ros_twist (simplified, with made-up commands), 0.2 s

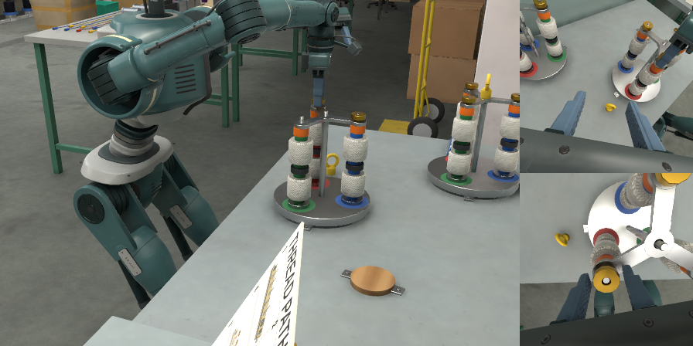R 412 105 261, 0 0 -100, 19 -98 0, 43. L 401 347 338, 47 -57 -67, -77 -64 0, 55. Base. Camera 773 -1268 698, -32 85 -41, 94 35 0

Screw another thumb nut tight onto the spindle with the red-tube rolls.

right_twist: {linear: {x: 0.000, y: -0.001, z: 0.002}, angular: {x: 0.00, y: 0.00, z: 1.98}}
right_gripper: {position: 0.043}
left_twist: {linear: {x: 0.000, y: 0.000, z: 0.000}, angular: {x: 0.00, y: 0.00, z: 0.00}}
left_gripper: {position: 0.055}
cmd_vel: {linear: {x: 0.000, y: 0.000}, angular: {z: 0.00}}
